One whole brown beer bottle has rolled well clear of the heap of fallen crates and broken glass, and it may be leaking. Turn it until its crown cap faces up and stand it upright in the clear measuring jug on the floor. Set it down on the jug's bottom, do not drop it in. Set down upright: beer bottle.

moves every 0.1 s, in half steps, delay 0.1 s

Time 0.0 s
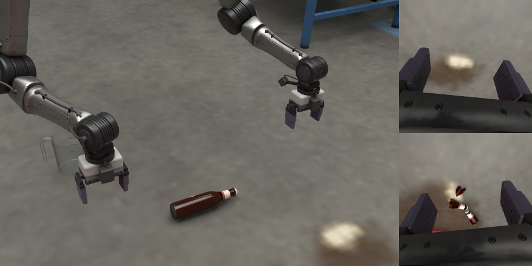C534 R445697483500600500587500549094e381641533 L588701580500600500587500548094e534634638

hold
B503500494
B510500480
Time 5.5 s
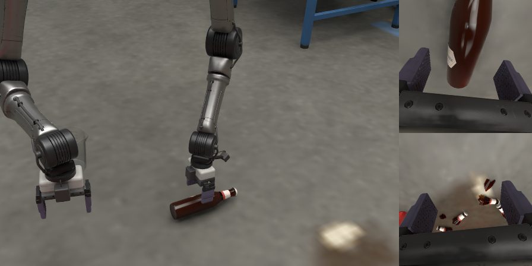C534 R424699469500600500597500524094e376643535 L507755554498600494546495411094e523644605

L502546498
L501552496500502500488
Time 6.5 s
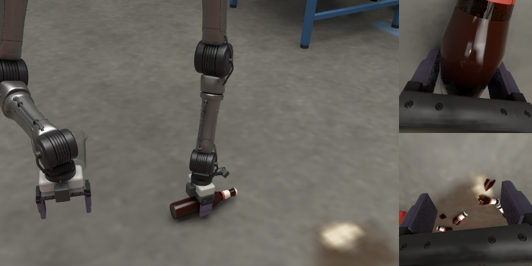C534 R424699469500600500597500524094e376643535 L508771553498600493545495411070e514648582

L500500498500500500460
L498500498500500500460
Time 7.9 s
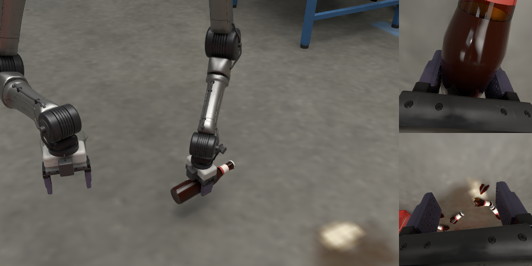C534 R424689484500600500596500529081e370643543 L507749557497599516562514423058e522645603

R498442598502490500500 L477416524529474500500
R499446602502490500496 L473420531531474500500
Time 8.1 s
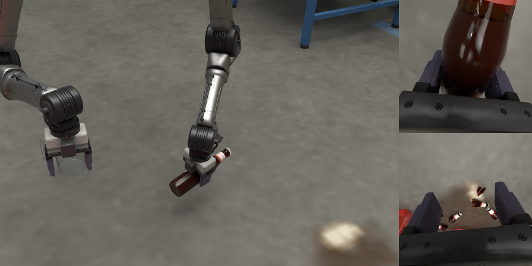C534 R424682493500600499595500532078e366643549 L504740558496597525569521431058e522644608

R501452604502490500500 L466424538531474500500e473494531
R498458606500492500497 L461428541531474500500e467494532
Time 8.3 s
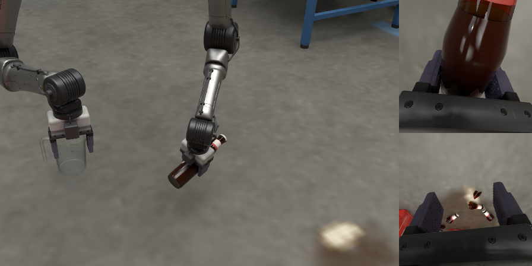C534 R424677504500600500594500535074e363642555 L502732562493593535576528441058e521643611

R496464607500492500500 L454434546529474500500e463492531
R498470610500490500496 L449442551528474502500
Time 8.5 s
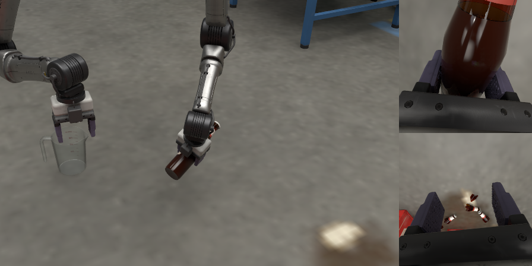C534 R424673515500600499593500538071e360641561 L498724566489589544581534452058e517642615

R499476612502490500500 L445450556531474500500
R499482614502490500496 L445456558531476500500
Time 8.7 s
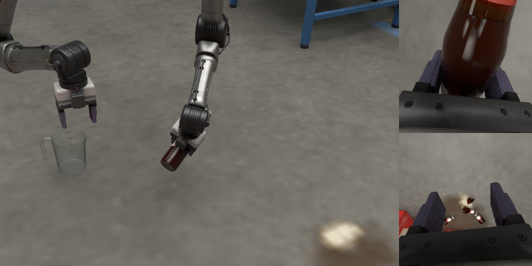C534 R424670526500600499591500541067e357638569 L492719572484584552585538463058e513641618

R499488614500492500500 L443462560531476500500
R499492614500492500500 L440468561531474500500
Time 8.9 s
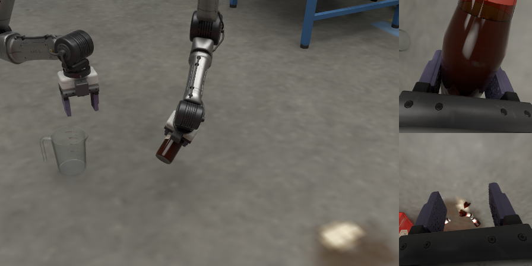C534 R423668538500600500590500544063e354635576 L486714578480578559588542475058e509640621

R499496614502490500500 L436476562529474500500
R499500614502490500500 L436480564529474500500
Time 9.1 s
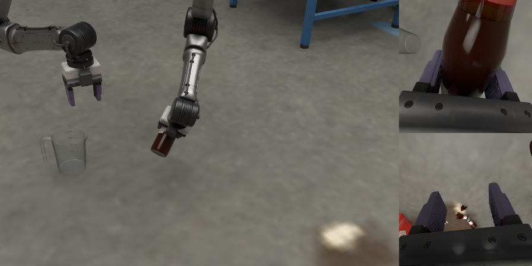C534 R423667550500600500588500547063e351631583 L480712585474571565589543489058e504638624

R499500614500490500500e471456553 L436486564529474500500
R499500614500492500500 L436488562531474500500
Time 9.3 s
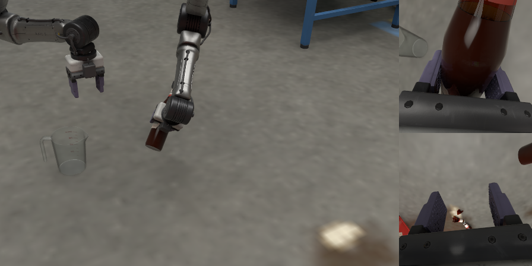C534 R423667562500600500587500550063e348627590 L473710591467564569590544502058e498636627

R497500612500492500500 L436492562531474500500
R499500614500492500500 L436492560528474502500
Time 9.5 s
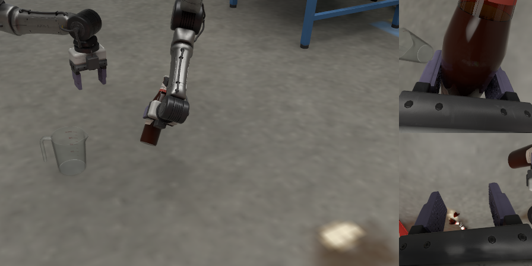C534 R423667574500600500585500553063e345622595 L466709598461557572589543515058e493634629

R499500614500490500500 L436494562529474500500
R498500616502490500500e488460538 L436494562529474500500
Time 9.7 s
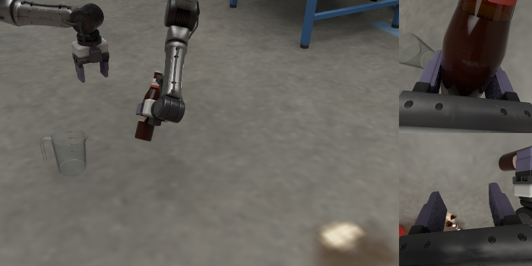C534 R423667585500600499583501555063e343617601 L460709604453549574587541528058e488632631

R499500614502490500500e491462533 L436494562529474500500e477484514
R497500614500490500500e496468530 L434492560529474500500e493488513
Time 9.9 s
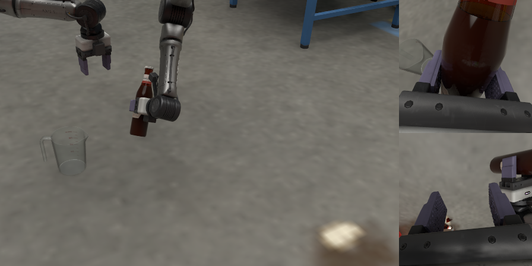C534 R423667597500600500581500558063e342613605 L453708611446541574584537540058e484630632

R499500612500492498500e499484514 L438494561529476500500e497490514
R501500613500492498500e504496509 L438494561529474500500e496492511
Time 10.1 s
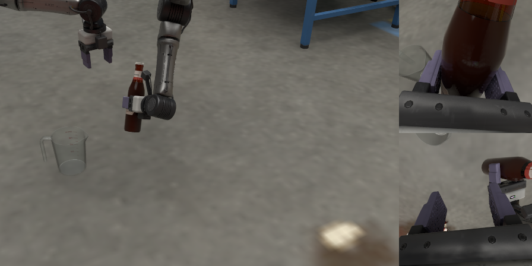C534 R422667609500600499579501561063e342609608 L446708617440534573580532551058e483628633

R499500612502490500500e511506504 L437494558529474500500e502494511
R498500610502490500500e516504513 L437494558529474500500e504496509
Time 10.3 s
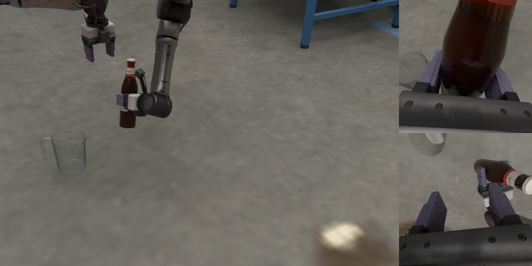C534 R423667621500600499577500563063e342609609 L439707624433526570574526562058e482627635

R497502591500492500500e516498520 L438494561529474500500e501496506
R499500573500492500500 L438494561529474500500e497496504
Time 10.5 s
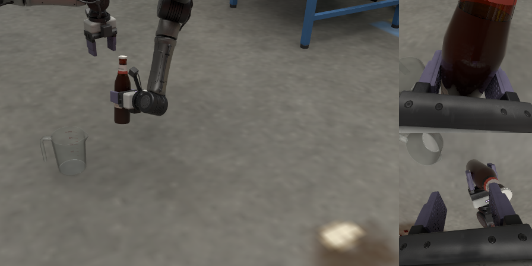C534 R422667632500600500575500566063e344609610 L433707630427519566568519570058e482627635

R498500547502494500500 L439494559529474500500e494498499
R499500524502496500500 L442496551527476499500e497504495
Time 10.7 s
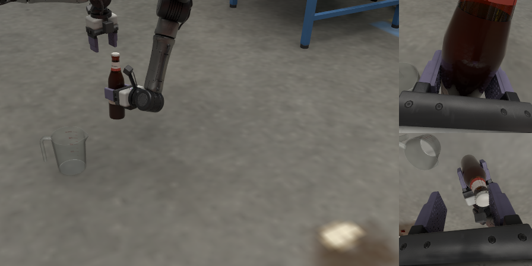C534 R422667639500600499573500568063e345608613 L426707636421512560561511578058e482626636

R498500508 L457496538520482500500e501506496
L475498523512490500500e503504496
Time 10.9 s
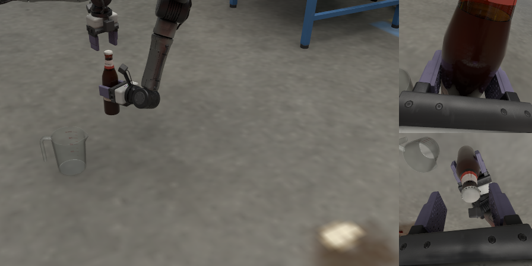C534 R422667641500600500572500569063e346608614 L420706641416507554555503584058e481627635

L492498511e502502500
L499498504502498500500
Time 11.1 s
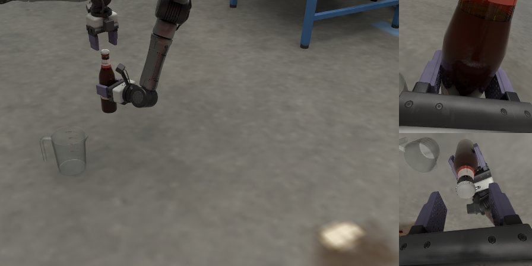C534 R422667641500600500572500569063e346608614 L418706643415505552552500585058e481627635

hold
R500500500 L500498502500500500500
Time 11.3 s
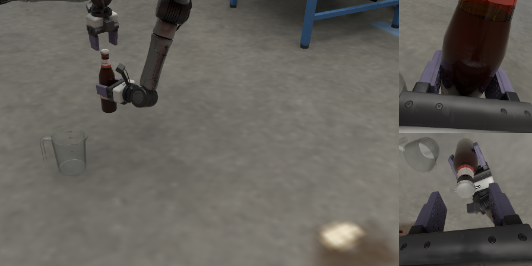C534 R422667641500600500572500569063e346608614 L418706643414505552552500586058e481627635

R500504500
R500518500
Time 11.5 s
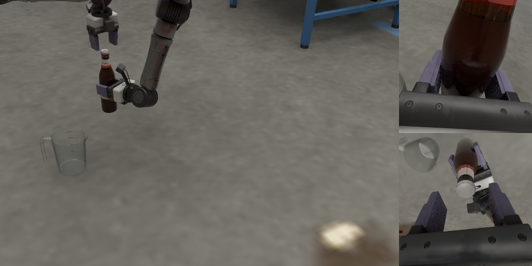C534 R422667641500600500572500569063e346608614 L418706643415505552552500586058e481627635

R500536500500500500492
R502552500
